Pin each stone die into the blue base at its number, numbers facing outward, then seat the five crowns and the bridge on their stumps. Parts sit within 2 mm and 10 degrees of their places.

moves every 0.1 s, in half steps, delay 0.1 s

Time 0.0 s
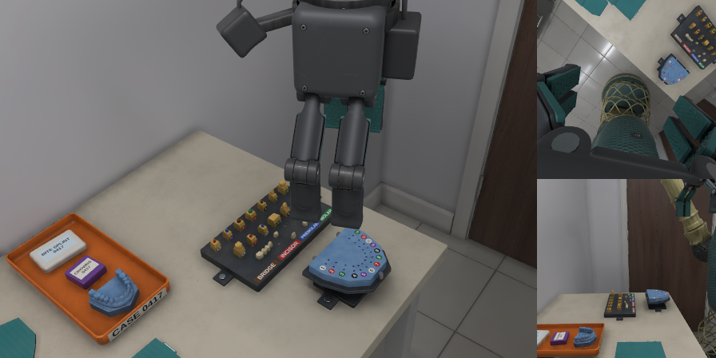C540 R510573338500600500527500596112e585502431

hold
B495500506
B483500520
R503498497 B468499538
R506496492 B457498552
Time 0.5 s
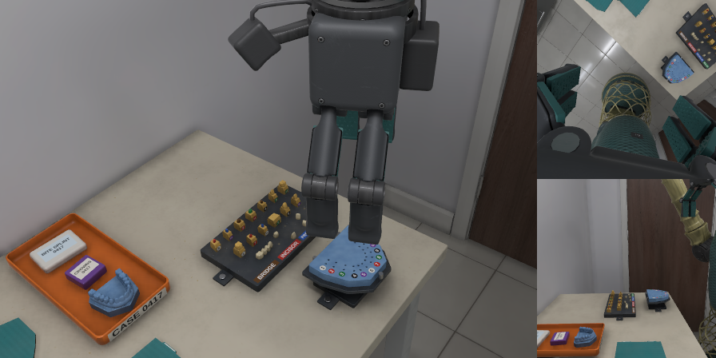C540 R517573329501600500521500598112e587503425

B452497558
R502500499 B453498555
B460498544
B473499531
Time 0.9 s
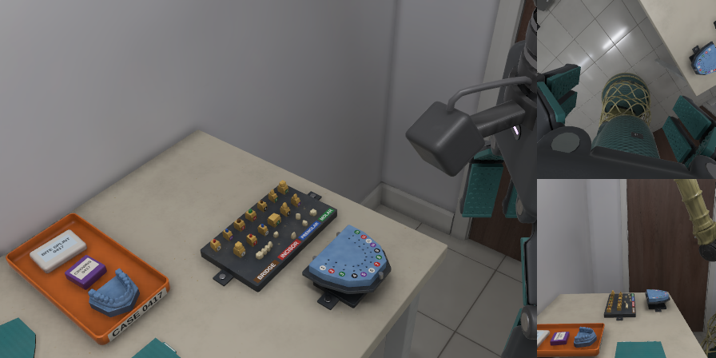C540 R541572303500600501505500600112e593502411

hold
R493504504
R493502506
hold
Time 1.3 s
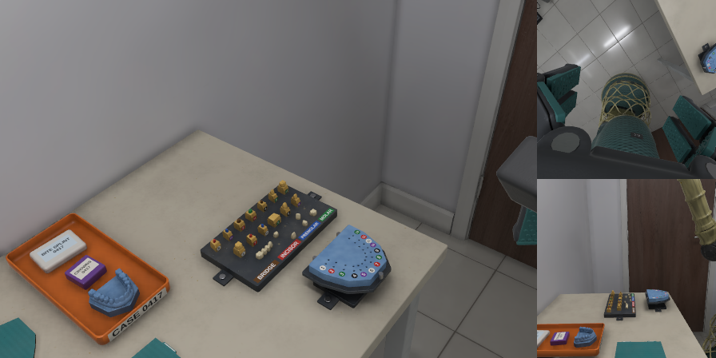C540 R543573301500600500503500600112e594502409

hold
hold
hold
hold
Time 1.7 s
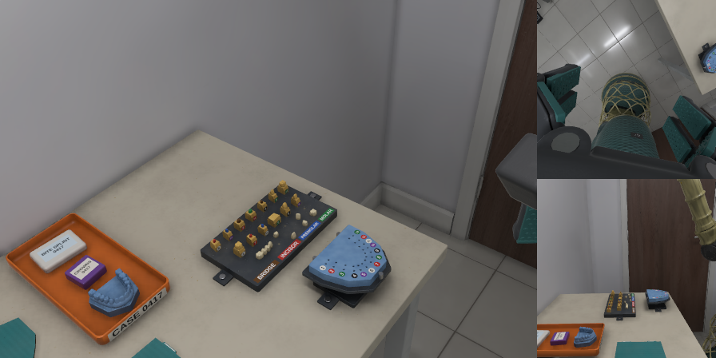C540 R544573301500600500502500600112e594502409

R501500502
R494506518500498500500
R485512539
R477516562499496502500e498514554
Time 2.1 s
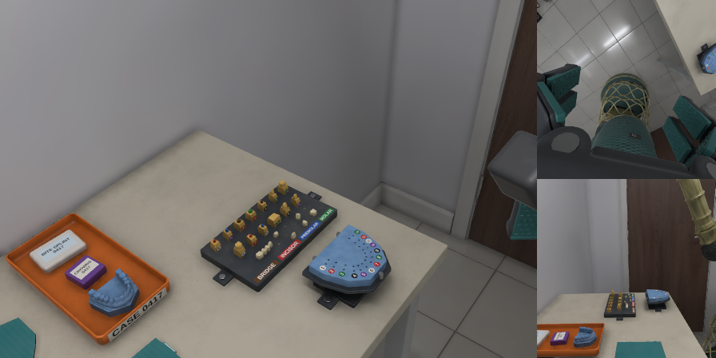C540 R542574305500600500501500600112e594503413

R471522578499494502500e496520571
R470524589499494502500e498522579
R468526591499494502500e502524580
R468526591499494504500e504528578
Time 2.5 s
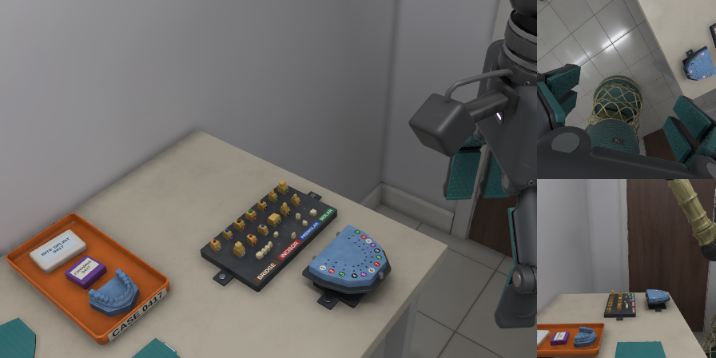C540 R536580324498600499497501600112e594508430

R468526591501492504500e506530577
R469526593501492502500e507532575
R468524591499494502500e509534574
R466526592499494504500e509536572
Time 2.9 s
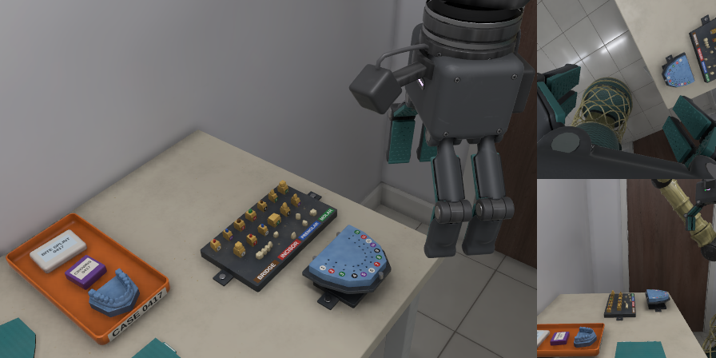C540 R529585344496600497491502600112e595515447

R466526592501494504500e510536570
R468526591501494502500e512538567
R468524591501494502500e513540567
R469526593501494504500e515542564
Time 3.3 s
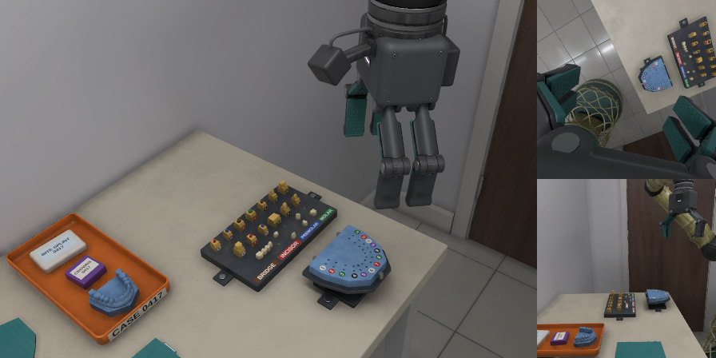C540 R522591365494600496486503599112e598524462

R468526591499494504500e516542562
R469524585499494502500e517540556
R471522578501494502500e515538548
R478516559501496502500e511530534
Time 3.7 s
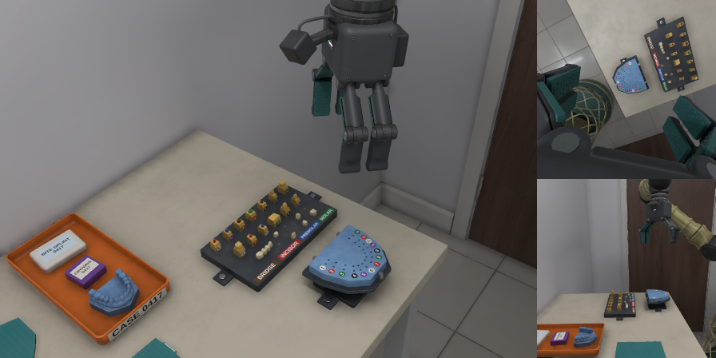C540 R515597384493600495481504598112e601534475

R486510541501498502500e508518523
R494504518e505508511
hold
R499500498
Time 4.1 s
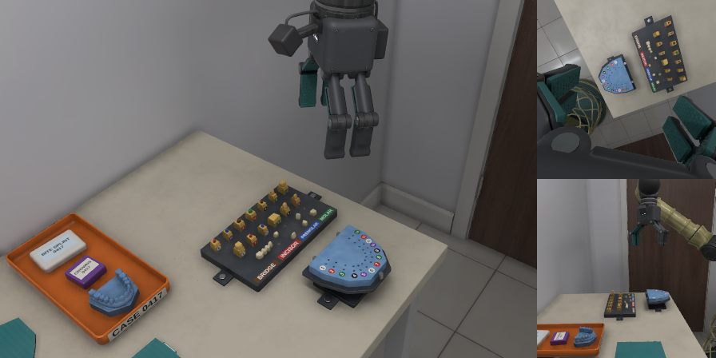C540 R513599390492600494480504598112e602537478

hold
R501500502501498502460
R495510512499492504460
R486522524497486505460
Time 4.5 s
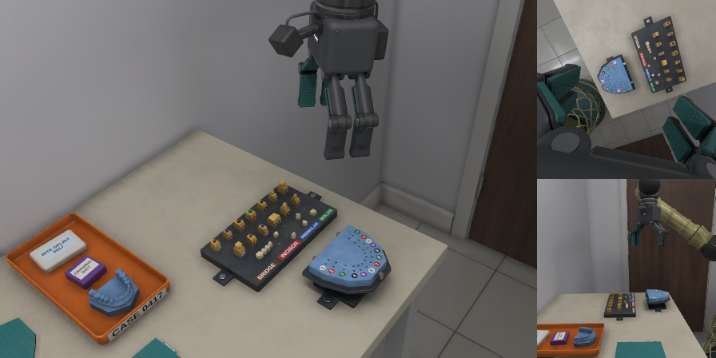C540 R513599391491599494478503597102e603538479

R476544542496480507460
R471560553497474511460
R470568560495470512460e508572556
R469570562493468512460e511578557
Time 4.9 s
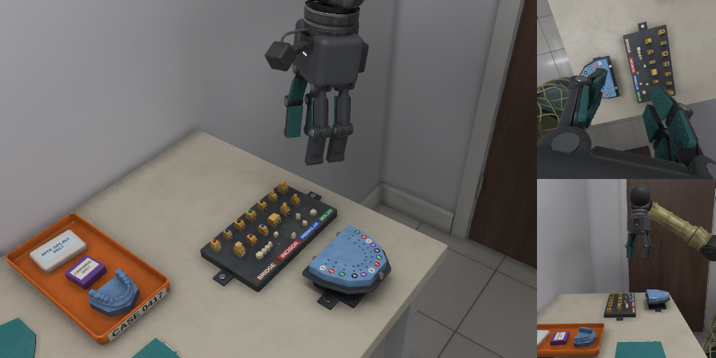C540 R507611401486598489459504591037e604549489

R467572564493468514500e516576554
R469570562495468514500e519572547
R471570561495468514500e517570541
R469570562495470514500e518568539
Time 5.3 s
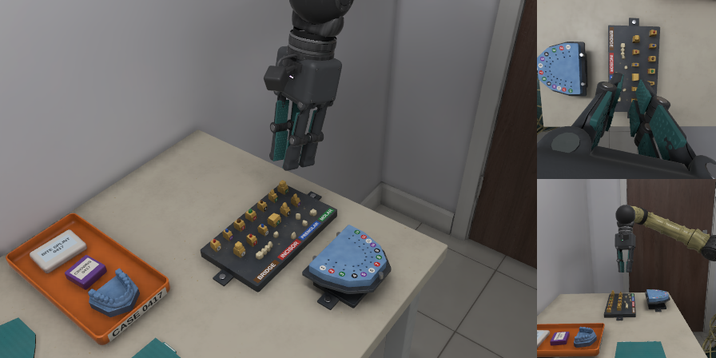C540 R500627415480596480438504578020e607566500

R471568561493472514500
R473564555495472512500
R482550536498482509500
R492538517499492504500
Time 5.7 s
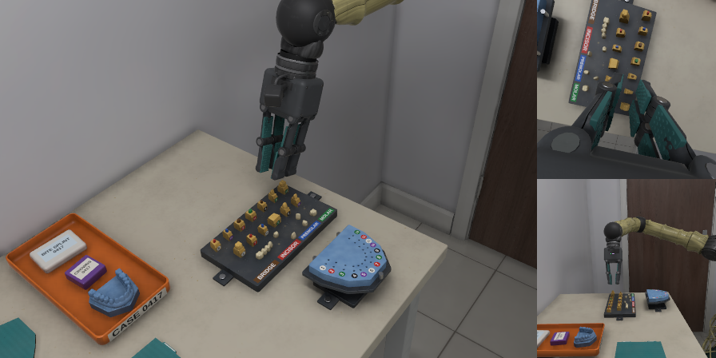C540 R495641427477593472424501565020e610577505

R499520504
hold
hold
R501498498
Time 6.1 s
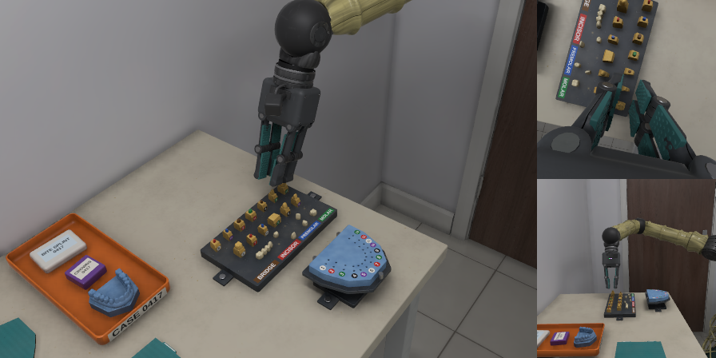C540 R494644428477593471423501564020e610578506

hold
hold
R501498498
hold
hold
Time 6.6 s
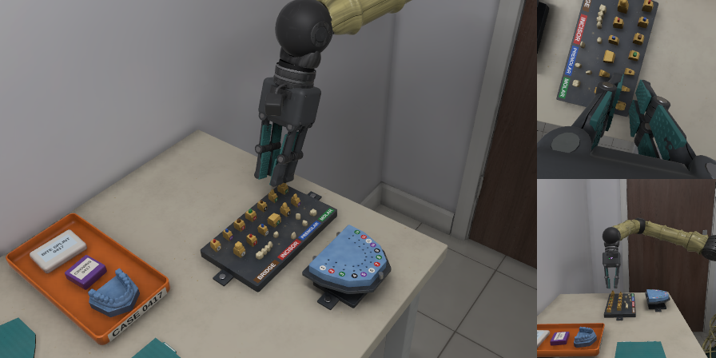C540 R495644428477593472423500564020e610578506

hold
R501514498501498502500
R501530498
R501534498
R500526500
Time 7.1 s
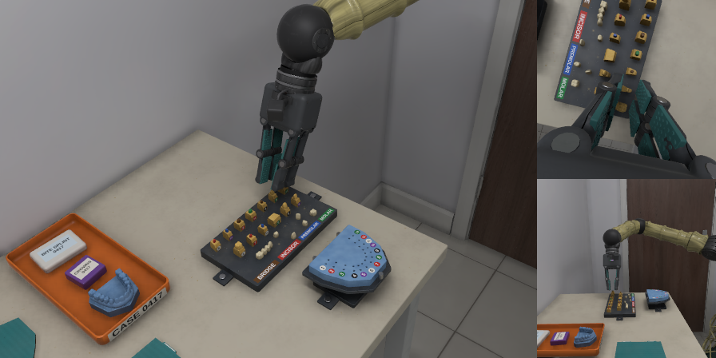C540 R495648428477593472423500563020e610579506

R500514500
hold
hold
hold
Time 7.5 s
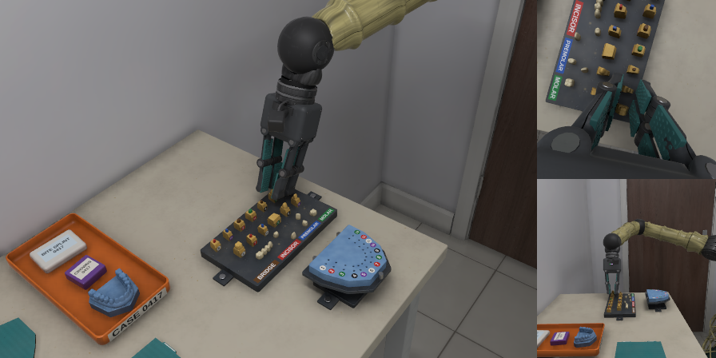C540 R495651428476593472423500563020e610580506

R501498498498500501490
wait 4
R500500500500500500494
hold
hold
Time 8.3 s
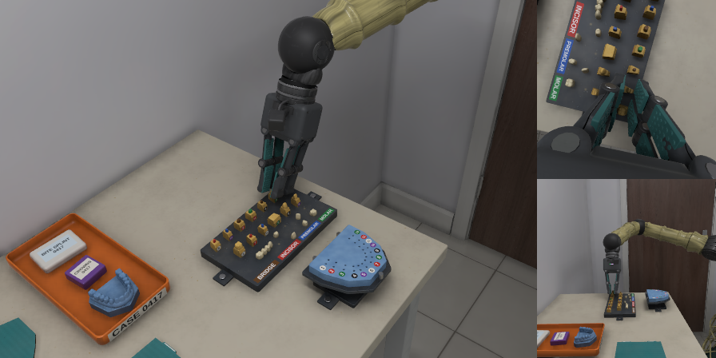C540 R495651428476593471423500563015e610580506

R499484498e502500501
R501466498502498501500e504496501
R506452492502488499500e502494499
R510446485500476500500e499490496
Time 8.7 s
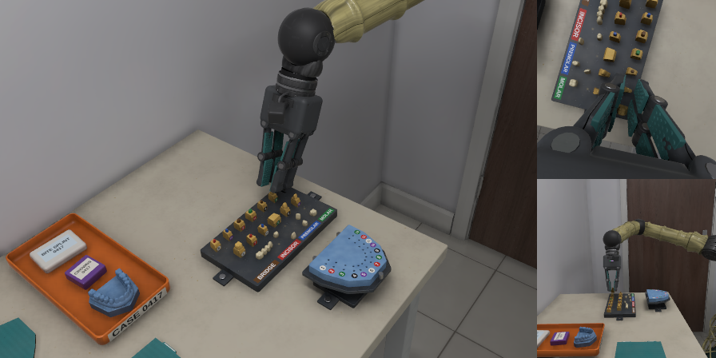C540 R495645427477593470420499560015e611579506

R515452479500468500500e499488496
R520460474500464500500e495492495
R522470467499462498500
R526482464499462498500
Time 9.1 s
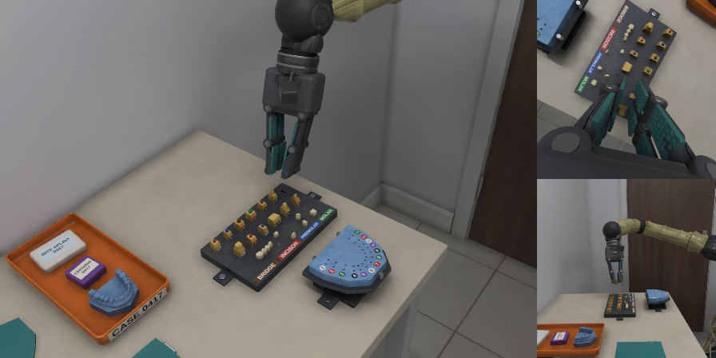C540 R499636422486593465407500537015e609577505

R527490462498462501500
R529494461498462501500
R531498461499462498500
R531498459499462498500
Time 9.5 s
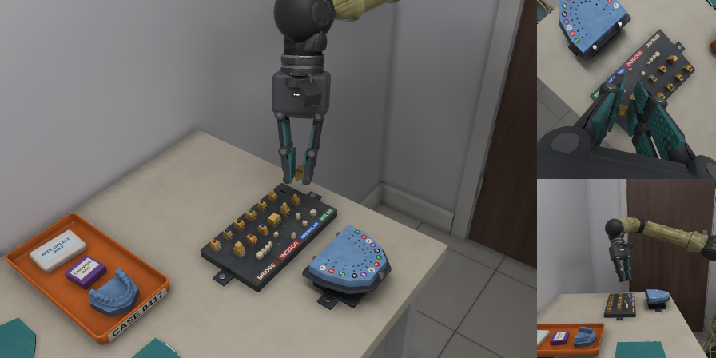C540 R506635414497592462400500509015e606576503

R531496459500462500500
R531496461500464500500e479502491
R530498463499464498500
R529498461498462499500
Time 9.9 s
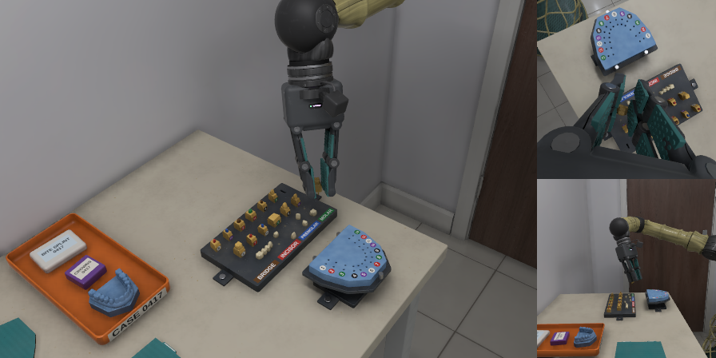C540 R512634405508592462402501481015e602576501

R531496461498462501500
R531496461500462500500
R530496463499462498500
R528496464499462498500
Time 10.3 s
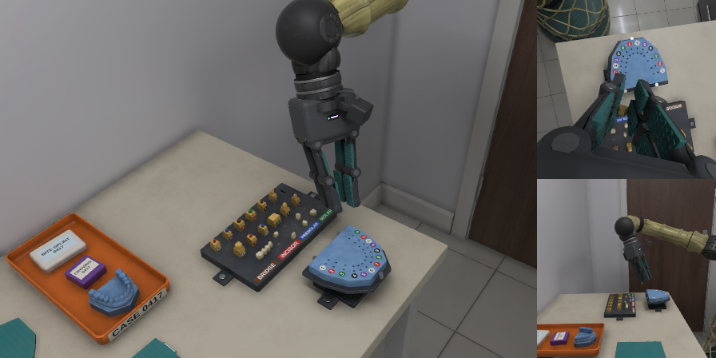C540 R519633397519592466412501453015e597574497

R528496466500464500500
R527500468500468500500
R519510476500478500500e480506489
R509518487500488500500
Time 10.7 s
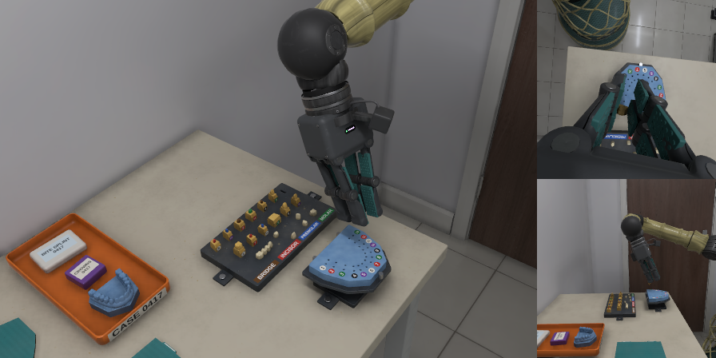C540 R524634390526592471425501434015e592573494

R503514497
hold
R499500498500500500500
hold
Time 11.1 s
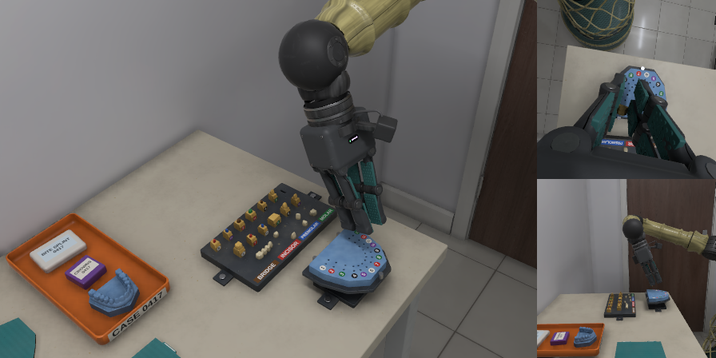C540 R524636390527592471426501433015e591574494

R500500500
R502504499
R502508499
R501510498
